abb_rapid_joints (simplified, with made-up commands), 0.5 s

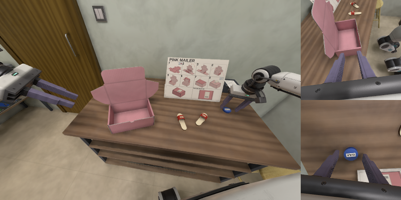R joints 72 84 -79 86 -99 74 -142, 441 -587 713, 17 -12 -98, 57 82 0, 68. L joints 101 59 -94 83 -44 78 -69, 502 212 898, 0 -71 -71, -100 0 0, 36. Torso joints 192. Base. Head -14 43. Camera 151 -20 1166, 71 -17 -68, -24 -97 0
T_ROB_R: MoveAbsJ [72.1,84.2,-79.2,86.4,-98.7,73.5,-141.6], v10, fine, tool0;
T_ROB_R: g_MoveTo 68.4;
T_ROB_L: MoveAbsJ [101.2,59.3,-94.3,83.4,-43.6,77.7,-68.7], v10, fine, tool0;
T_ROB_L: g_MoveTo 36.2;
Set_torso [191.6];
Set_base [0.0,0.0,0.0];
Set_head [-13.6,42.9];

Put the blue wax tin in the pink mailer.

T_ROB_R: MoveAbsJ [70.3,83.0,-80.0,84.6,-98.8,70.8,-142.4], v40, fine, tool0;
T_ROB_R: g_MoveTo 67.0;
Set_head [-13.5,42.9];
